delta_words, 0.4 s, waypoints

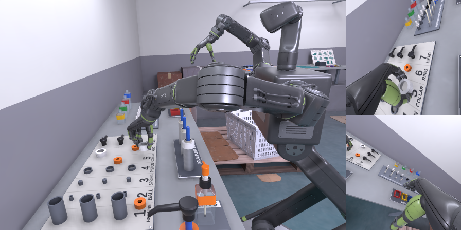R 163 79 1155, 0 100 0, -99 0 15, 96, tips 15 -12 123, 21 106 124, 4 106 125, -13 107 122, -28 104 102. L -128 357 727, 1 100 0, 77 -1 -64, 37, tips 15 -20 124, 24 -72 126, 6 -72 125, -10 -40 62, -21 -40 55. Base. Camera 413, -1 31 95, 100 4 0

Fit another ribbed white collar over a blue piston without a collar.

R right 1 tipaway 0 L right 56 up 86 away 2 tipaway 0 close 15t501488498i499507499m500506499r500500497l500499497 B500500500
